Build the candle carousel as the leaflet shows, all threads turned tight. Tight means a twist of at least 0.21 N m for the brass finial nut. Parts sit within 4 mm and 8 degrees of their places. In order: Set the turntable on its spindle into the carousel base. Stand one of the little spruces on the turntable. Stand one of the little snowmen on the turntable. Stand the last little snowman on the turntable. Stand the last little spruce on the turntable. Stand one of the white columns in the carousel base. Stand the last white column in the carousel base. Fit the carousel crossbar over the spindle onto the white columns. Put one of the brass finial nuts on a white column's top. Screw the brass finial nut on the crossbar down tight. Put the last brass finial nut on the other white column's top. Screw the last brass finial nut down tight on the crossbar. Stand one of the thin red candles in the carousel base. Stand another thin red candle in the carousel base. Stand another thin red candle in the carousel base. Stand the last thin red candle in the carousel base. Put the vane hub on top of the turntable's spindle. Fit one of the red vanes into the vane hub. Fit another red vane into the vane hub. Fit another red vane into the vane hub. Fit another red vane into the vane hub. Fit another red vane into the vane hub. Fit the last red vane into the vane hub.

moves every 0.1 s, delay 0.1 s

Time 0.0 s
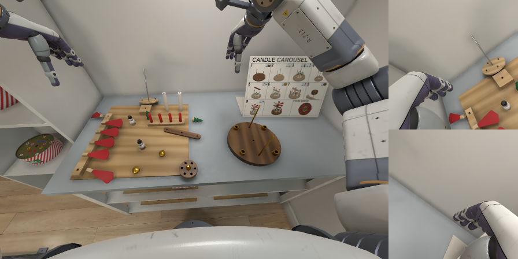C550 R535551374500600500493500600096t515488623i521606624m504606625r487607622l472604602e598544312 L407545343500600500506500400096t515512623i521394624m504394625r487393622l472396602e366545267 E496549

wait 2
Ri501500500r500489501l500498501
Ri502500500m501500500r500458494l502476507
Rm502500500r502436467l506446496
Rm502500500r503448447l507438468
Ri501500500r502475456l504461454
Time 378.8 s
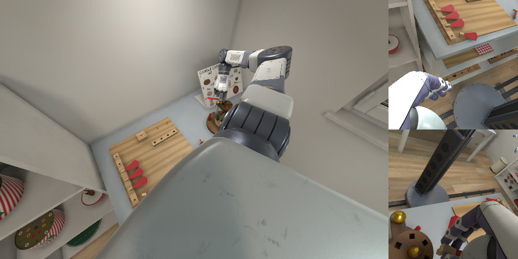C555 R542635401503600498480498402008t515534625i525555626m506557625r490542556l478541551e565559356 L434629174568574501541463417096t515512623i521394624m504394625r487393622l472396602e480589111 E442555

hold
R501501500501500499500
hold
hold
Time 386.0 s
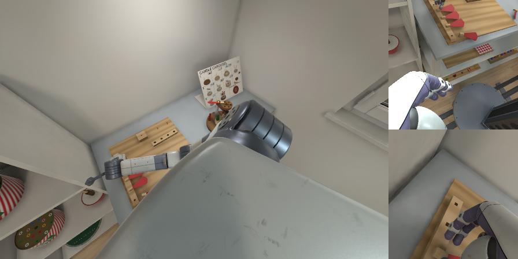C555 R396683309494600495440501580024t515527624i524566625m506566625r490540566l479539560e497628305 L434629174568574501541463417096t515512623i521394624m504394625r487393622l472396602e480589111 E442555

R501515500
R501508501
hold
R500501500
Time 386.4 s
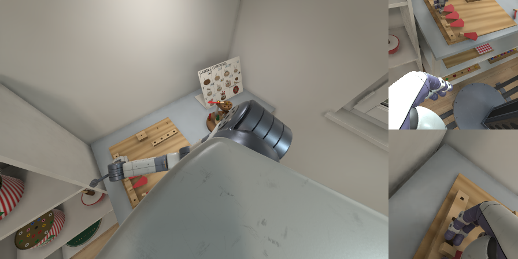C555 R396688309494600495440501580024t515527624i524566625m506566625r490540566l479539560e497629303 L434629174568574501541463417096t515512623i521394624m504394625r487393622l472396602e480589111 E442555

Rt500504500i500495500m500496500
hold
Rt500504500i500495500
Rt500504501i500494500m500496501
Ri500494500m500496501
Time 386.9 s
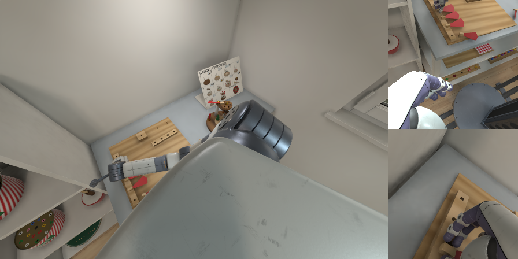C555 R396688309494600495440501580016t515531624i524562626m506562625r490540566l479539560e497628303 L434629174568574501541463417096t515512623i521394624m504394625r487393622l472396602e480589111 E442555

Rt500504500i500494500m500496501
Rt500507500i500494500m500495500
Rt500502499i500499499m500495500
Rt500504499i499497499m500499500
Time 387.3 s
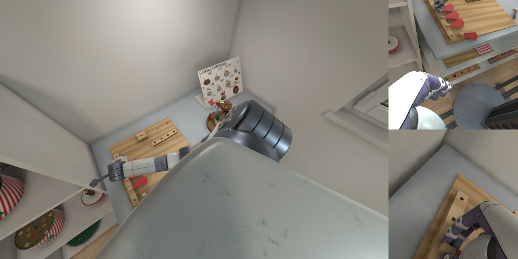C555 R396688309494600495440500580009t515533625i524557626m506558626r490540566l479539560e496628303 L434629174568574501541463417096t515512623i521394624m504394625r487393622l472396602e480589111 E442555

Rt500509497i499495498m500498498r500500499l500500499
Rt501514496i499493498m500497498r500500497l500500497
Rm500496498l501500497
Rr500500497
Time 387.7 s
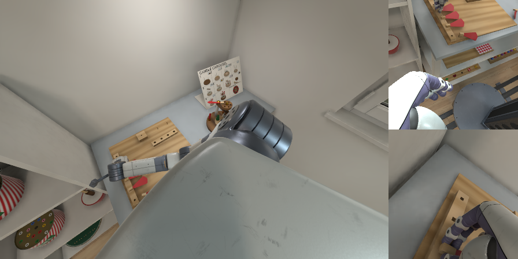C555 R396688309494600495440501580008t515534625i524556626m507558625r490540565l479539559e496629303 L434629174568574501541463417096t515512623i521394624m504394625r487393622l472396602e480589111 E442555

Rm499495498r500500497l501501498
Rl501500498
Rr500500497l500500498
Rr500500497l500500498
hold
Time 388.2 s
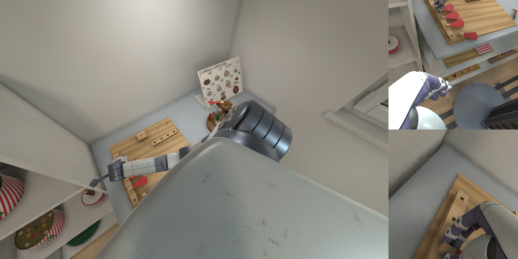C555 R396688309494600495440501580007t515534625i525556626m506558625r491540560l479539555e496628303 L434629174568574501541463417096t515512623i521394624m504394625r487393622l472396602e480589111 E442555

R500496500r499501498l500501498
R500485500
R500474500
R500467500i498493497r500501499l500501499e500498508
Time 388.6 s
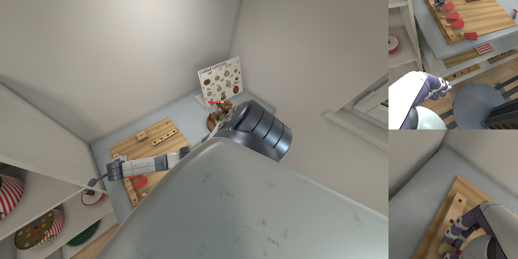C555 R396684309494600495440501580007t515534625i525556626m506558625r490540558l479541552e497628303 L434629174568574501541463417096t515512623i521394624m504394625r487393622l472396602e480589111 E442555

R500467500e499497509
R500471500
R500480501t502512496r500501499l500501499
hold
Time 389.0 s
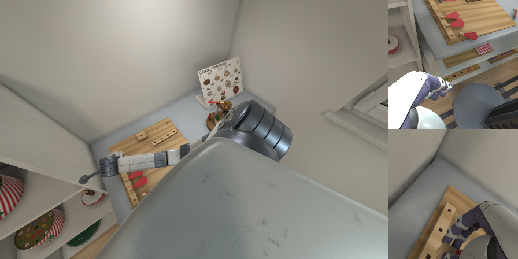C555 R396671309494600495440501580007t515534625i524556626m506558625r490541557l478542552e497628307 L434629174568574501541463417096t515512623i521394624m504394625r487393622l472396602e480589111 E442555

hold
hold
R499500500
R499498503500501500500
R500496509500502500500
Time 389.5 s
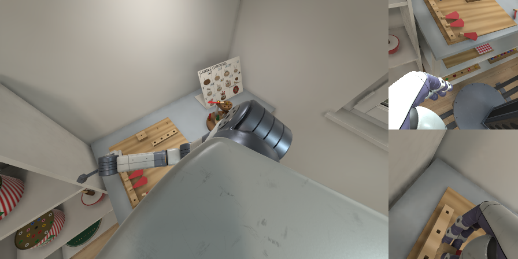C555 R396670309494600495440501580007t515534625i524556626m506558625r490542556l478542551e496627307 L434629174568574501541463417096t515512623i521394624m504394625r487393622l472396602e480589111 E442555

R500493516500504500500e499499501
R500491524500506500500e498499500
R501488531500507500500e498499500
R503485538500509500500e498499502
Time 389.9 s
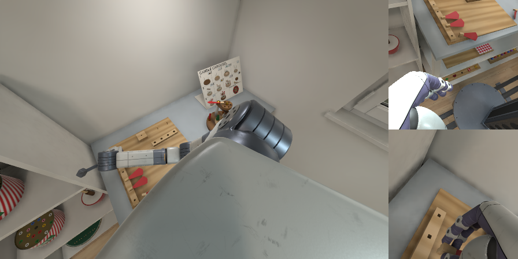C555 R396667317494600495445501584007t515534625i524556626m506558625r490542556l478542551e496627307 L434629174568574501541463417096t515512623i521394624m504394625r487393622l472396602e480589111 E442555

R506482543500511500500e497498503
R509480549501513500500e496498503
R513478554501514500500e496497502
R519476558500516500500e495497502
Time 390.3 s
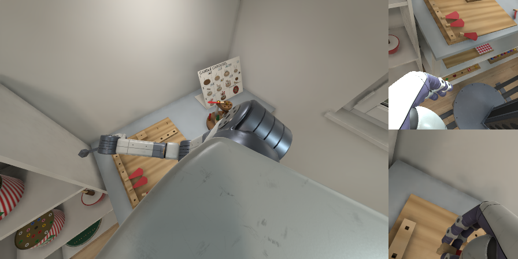C555 R398661333493600496457501590007t515534625i524556626m506558625r490542556l478542551e495626308 L434629174568574501541463417096t515512623i521394624m504394625r487393622l472396602e480589111 E442555

R525475561500518500500e495497503
R532475563500520499500e495497503
R541474564501522499500e494497502
R549474563501524500500e495497502
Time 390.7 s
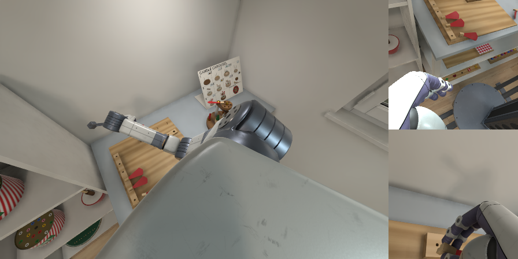C555 R408650358492600497481501598007t515534625i524556626m506558625r490542556l478542551e493625309 L434629174568574501541463417096t515512623i521394624m504394625r487393622l472396602e480589111 E442555

R557475561501525500500e495497502
R566476558501527499500e494496503
R574476553500529499500e494496504
R582475550500532499500e492494507
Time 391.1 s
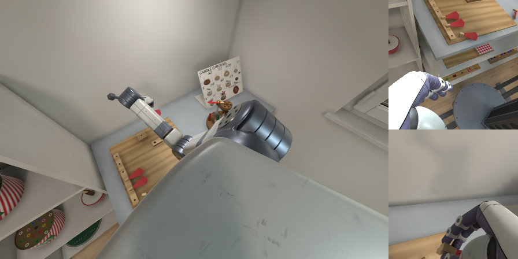C555 R431640383492600500516501599007t515534625i524556625m506558625r490542556l478542551e491624310 L434629174568574501541463417096t515512623i521394624m504394625r487393622l472396602e480589111 E442555

R587470548501535499500e488488514
R592463548501541499500e484479525
R598456547501547499500e483469539
R601457540500550499500e486463546
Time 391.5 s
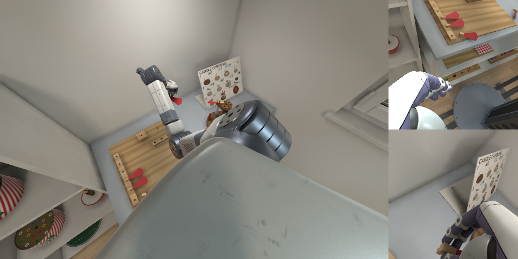C555 R466628404493600504562501579007t515534625i524556625m506558625r490542556l478542551e487619316 L434629174568574501541463417096t515512623i521394624m504394625r487393622l472396602e480589111 E442555

R603464527500551499500e492462545
R598475511500549499500e499466538
R589487497500546499500e503473529
R576498487500541499500e504480521
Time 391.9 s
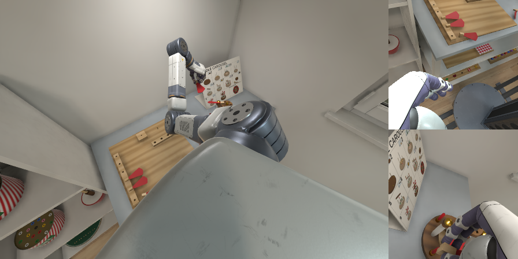C555 R508614415496600507598502520007t515534625i524556625m506558625r490542556l478542551e483604333 L434629174568574501541463417096t515512623i521394624m504394625r487393622l472396602e480589111 E442555

R562506481500537498500e503486515
R549511478500532498500e501490510
R539514477500528499500e499492506
R529515477500524499500e498494503
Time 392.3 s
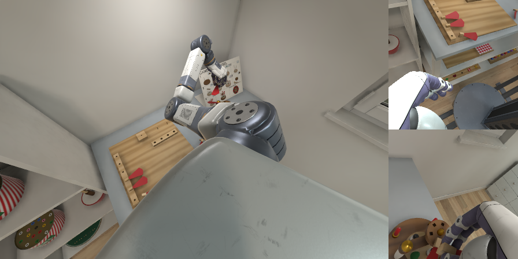C555 R535616408500600507595502468007t515534625i524556625m506558625r490542556l478542551e484598340 L434629174568574501541463417096t515512623i521394624m504394625r487393622l472396602e480589111 E442555

R522515478500521499500e496495501
R515514480500516499500e496496500
R510512484500513499500e496497499
R506509488500510499500e496497499
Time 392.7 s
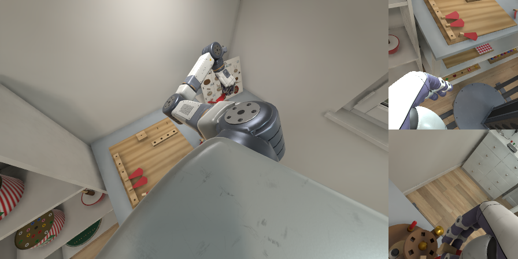C555 R545622399503600507581502441007t515534625i524556625m506558625r490542556l478542551e483596341 L434629174568574501541463417096t515512623i521394624m504394625r487393622l472396602e480589111 E442555

R503506492500506500500e497498500
R501503496500503500500
hold
hold
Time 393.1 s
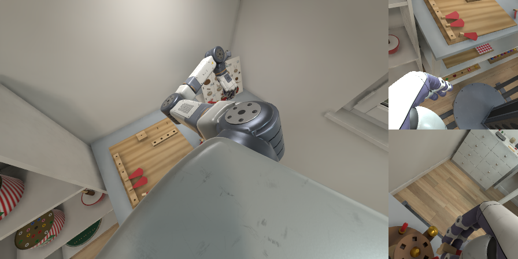C555 R546625395504600507574502433007t515534625i524556625m506558625r490542556l478542551e481595341 L434629174568574501541463417096t515512623i521394624m504394625r487393622l472396602e480589111 E442555

hold
R501513500e495496499
R501526500e495497498
R500531500499499500500
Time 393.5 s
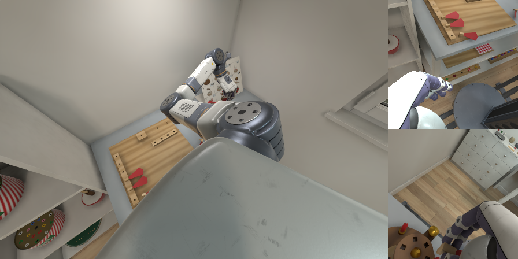C555 R547628395504600506574501433007t515534625i524556625m506558625r490542556l478542551e481594341 L434629174568574501541463417096t515512623i521394624m504394625r487393622l472396602e480589111 E442555

R500527500
R500517500500500500500
R500506500
hold
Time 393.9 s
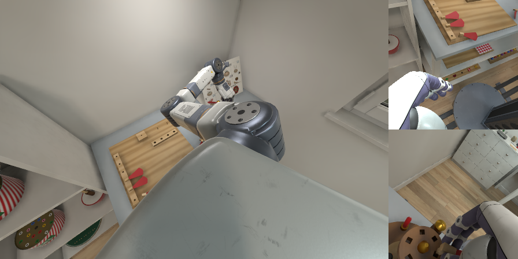C555 R547638395504600506575501433007t515534625i524556625m506558625r490542556l478542551e481597339 L434630174568574501541463417096t515512623i521394624m504394625r487393622l472396602e480589111 E442555

hold
R498502500498500499500
R497504501496500498500
R498505501
R500505500
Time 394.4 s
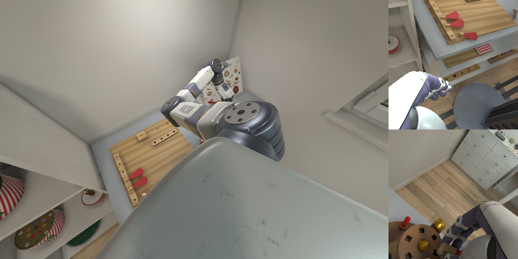C555 R546639395506600503575498434007t515534625i524556625m506558625r490542556l478542551e482597339 L434630174568574501541463417096t515512623i521394624m504394625r487393622l472396602e480589111 E442555

R500505500499500500500
R500505500
R500505500
R500505500
